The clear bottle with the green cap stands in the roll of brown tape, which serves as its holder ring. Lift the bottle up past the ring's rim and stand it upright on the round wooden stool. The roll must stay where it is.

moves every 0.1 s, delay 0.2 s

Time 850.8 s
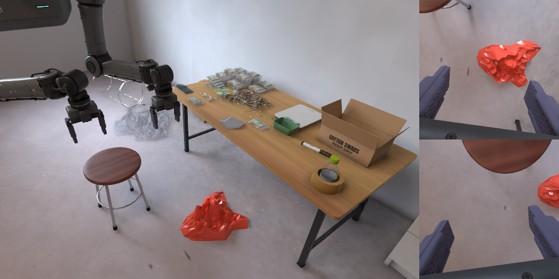C535 R389640450500600500581500558094e300598458 L455647488500600500581500558094e378598533

hold
B502500501
B509500503
B518500506
B528501508
B536501511
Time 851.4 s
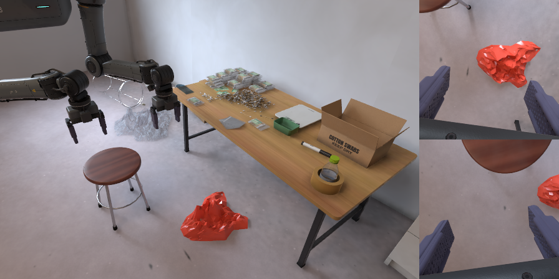C535 R390640450500600500581500559094e301598457 L456648487500600500581500559094e379598532

B543501513
B550501516
B556501518
B560502519
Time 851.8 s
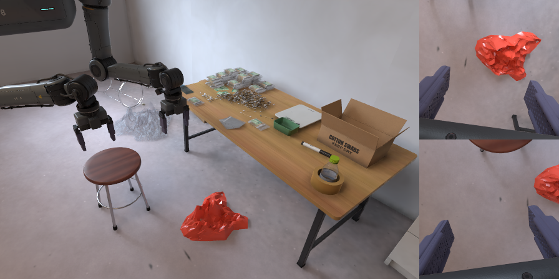C535 R403640438500600500579500562094e311598444 L467647478500600500579500562094e387598521

B564502520
B567502521
B568502521
B568502521
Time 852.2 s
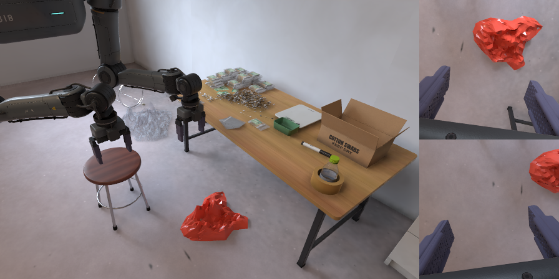C535 R424640420500600500575500566094e331598422 L486647464500600500575500566094e402598504

B567502521
B564502521
B560502519
B556502518
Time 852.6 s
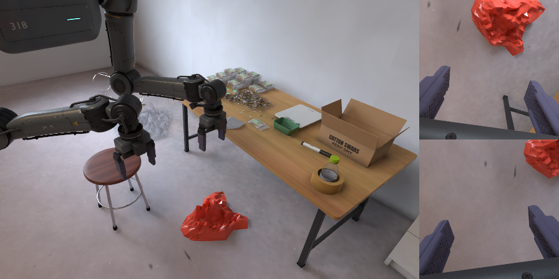C535 R448640403500600500570500571094e355598399 L507647450500600500570500571094e421598485

B551502516
B545501514
B537501512
B529501509
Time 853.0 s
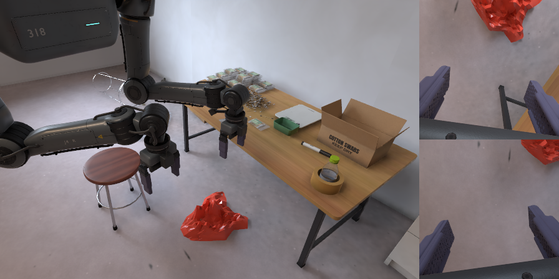C535 R468640390500600500567500575094e377598380 L525647441500600500566500575094e437598470

B520499506
B511498504
hold
hold
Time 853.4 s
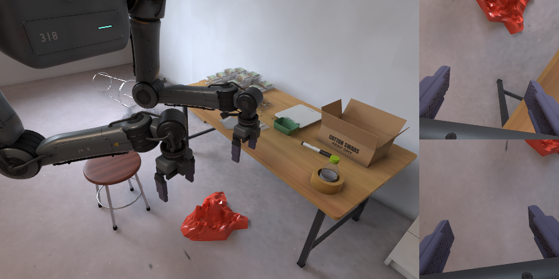C535 R478640384500600500565500576094e389598371 L534647436500600500564500576094e446598462

hold
hold
hold
hold
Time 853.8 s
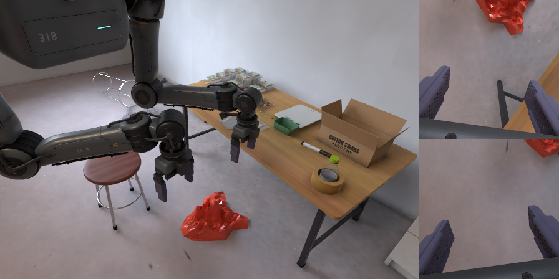C535 R477640385500600500564500576094e389598370 L532647437500600500564500577094e447598462

hold
hold
hold
hold
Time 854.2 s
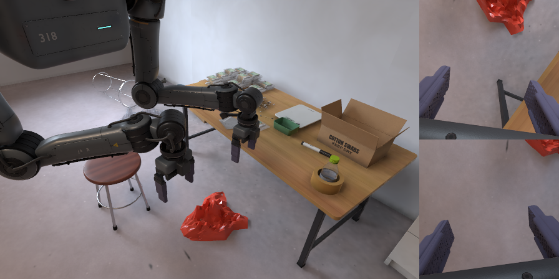C535 R478640384500600500564500576094e389598370 L533647436500600500564500577094e447598461

L509496498499498498478
L519492495498496496500
L533486492496494493500
L544482490495492490500
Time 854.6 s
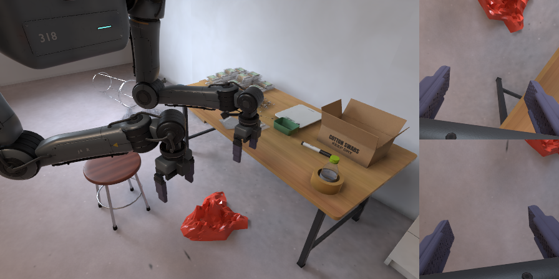C535 R478640384500600500564500576094e389598370 L535646436502600499563499578094e447599461

L551480489494491489500
L552482488494490489500
L553485488494490489500
L553488488494490489500
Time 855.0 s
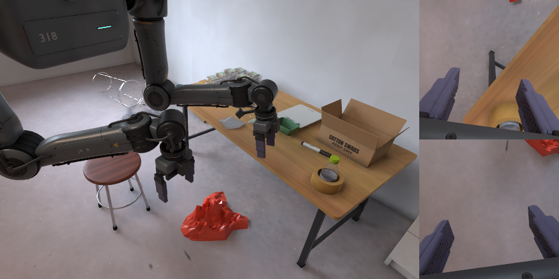C535 R478640384500600500564500576094e389598370 L555639432517598492552498585072e458599458

L554490488494490488500
L554492488494491488500
L550495489494491489500
L544497491495492491500
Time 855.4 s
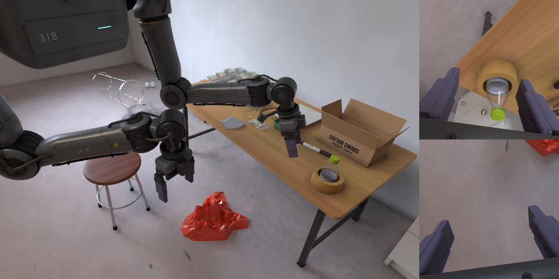C535 R478640384500600500564500576094e389598370 L579634427535593488538497592072e472597458

L531499493496494493500
L519500496498497496500
L507501498499499498500
hold
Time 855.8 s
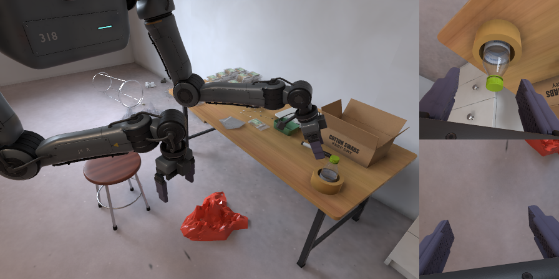C535 R478640384500600500564500576094e389598370 L596632423547587486528500596072e483594457

hold
L500500500
L501501500500500500497
L506506501
L511514502
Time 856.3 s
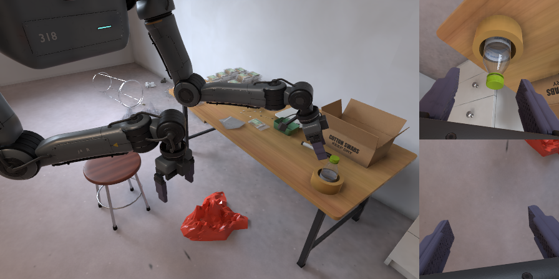C535 R478640384500600500564500576094e389598370 L597633423548587486528500596072e484593457

L519527502500500500497
L525536501500500500497
L525538499500500499497
L521535496500500499497
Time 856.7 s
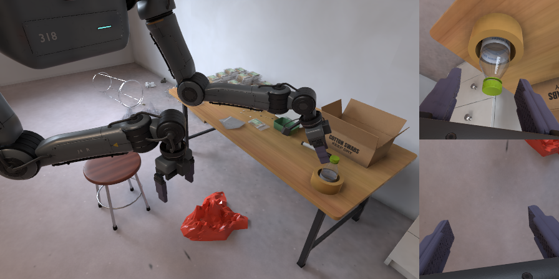C535 R478640384500600500564500576094e389598370 L602639424548587486527500596068e489592456

L514526496500500500497
L508516498500500500497
L503507499500500500497
L500502500500500500497
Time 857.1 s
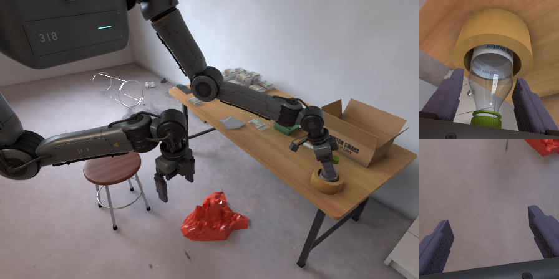C535 R478640384500600500564500576094e389598370 L611654423548587486527500596062e500586454

L499501500500500500497
L499501500500500500497
L500500500500500500497
L500500500500500500497
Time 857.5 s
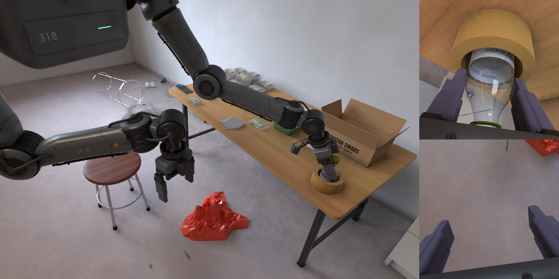C535 R478640384500600500564500576094e389598370 L612656423548587486527500596056e501585453

hold
L500500500500500500497
L500500500500500500497
L500500500500500500497
L500500500500500500497
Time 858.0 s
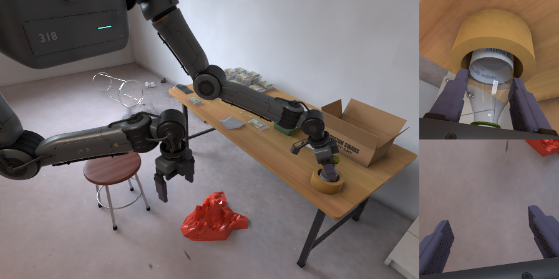C535 R478640384500600500564500576094e389598370 L612656423548586486527500596052e501585453

L500500500500500500497
L500500500500500500497
L500495500500500500497
L500488500500500500497
L500476500500500500497
L500462500500500500497
L494457501500500500497
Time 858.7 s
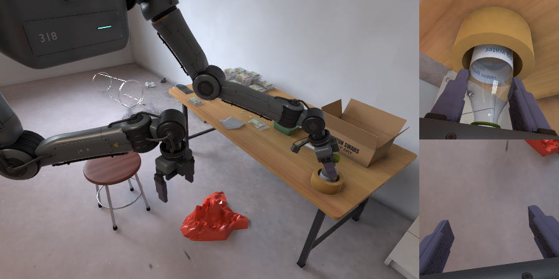C535 R478640384500600500564500576094e389598370 L612654423548586486527500596051e500585454

L481461504500499500497
L469473507500499500497
L460489508500499501497
L463499507500499501497
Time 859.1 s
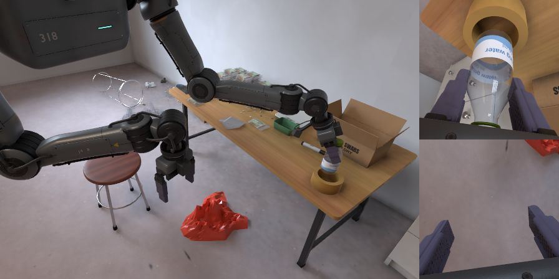C535 R478640384500600500564500576094e389598370 L608636423549586486527500596051e494589455

L475502505500500500497
L488501503500500500497
L496500501500500500497
L500499500500500500497
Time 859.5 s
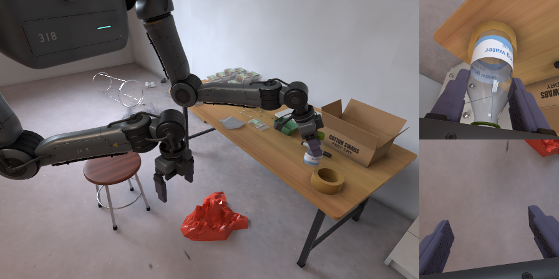C535 R477640384500600500564500576094e389598370 L593633426548587487526500597051e481595459

L500500500500500500497
L500501500500500500497
L500501500500500500497 B498499501
L500500500500500500497 B494496503
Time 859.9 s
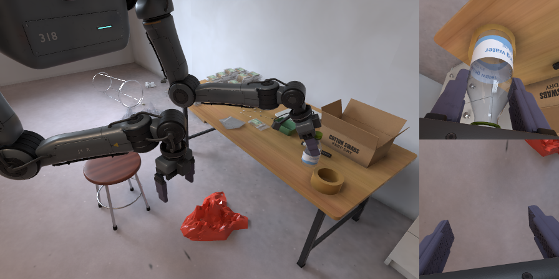C535 R478640384500600500564500576094e389598370 L593633426548586487526500597051e479595459

L499500501500500500497 B488492507
L497501501500500500497 B482488510
L496502501500500500497 B475484514
L497502500500500500497 B469480517
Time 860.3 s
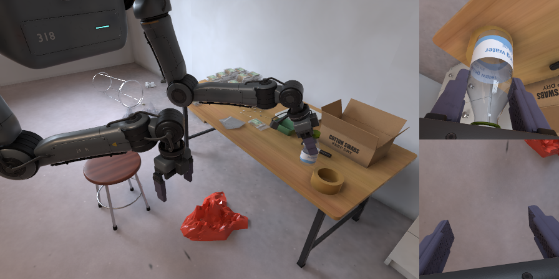C535 R476640385500600500564500577094e387598370 L590633429549586487525500597051e476595460

L498501500500500500497 B464476520
L498501500500500500497 B460473523
L498501500500500500497 B456470526
L499500500501500500497 B452468527
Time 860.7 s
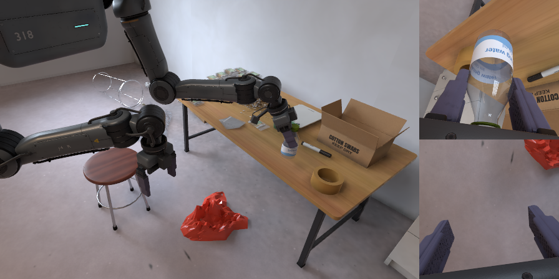C535 R462640390500600500560500580094e374598371 L574633440549586490520500598051e458595465

L499500500501500500497 B449465529
L499501500500500500497 B446463531
L498501499499500501497 B444462532
L499500499500500500497 B443461533
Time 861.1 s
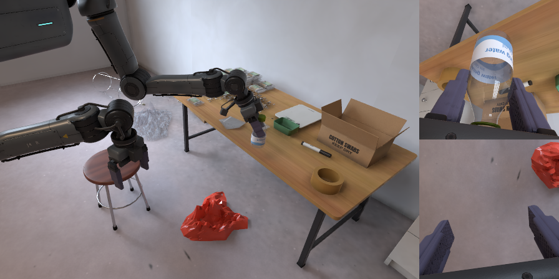C535 R439640397500600500553500585094e353598370 L547633456550586495512499599051e430595472

L500500500500500500497 B442460533
L500500500500500500497 B442460533
L499500499500500500497 B443461533
L500500499500500500497 B445462532
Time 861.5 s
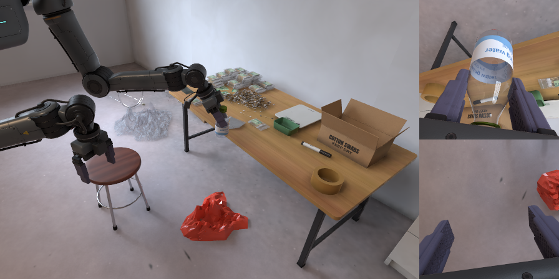C535 R411640403500600500544500590094e328598368 L512633472550587499502500600051e394595476

L501500500500500500497 B446463531
L502500500500500500497 B449465529
L501500499500500500497 B452468527
L501499499500500500497 B456471525
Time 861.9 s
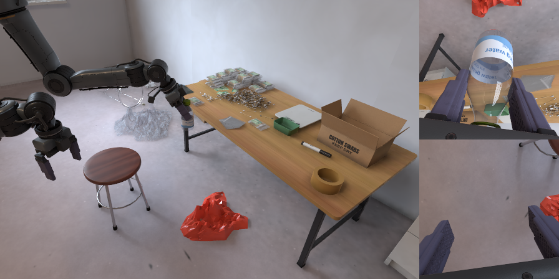C535 R382640406500600500535500594094e304598362 L476633485550587504492500600051e359595477

L502499500500500500497 B461473523
L502499501500500500497 B465476520
L502499500500500500497 B470480517
L502499500500500500497 B476485514
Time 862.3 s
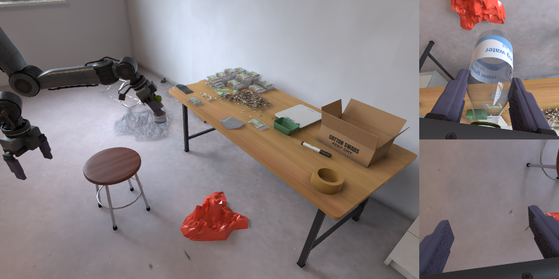C535 R360640406500600500527500596094e285598357 L447634492549587508484500599051e331595475

L502499501501500500497 B482489510
L503498501501500500497 B489492506
L503499500500499500497 B495496503
L503499499499499500497
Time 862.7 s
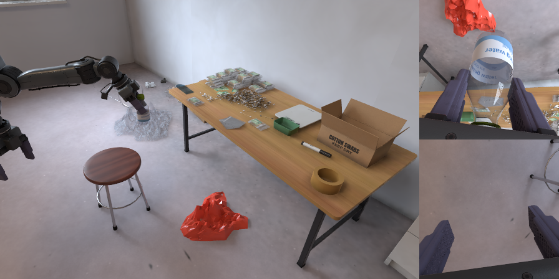C535 R347640405500600500523500597094e275598353 L430634495549587510480500598051e315595474

L503499500500500500500
L501499502500500500497
L499500501500500500497
L499501499500500500497
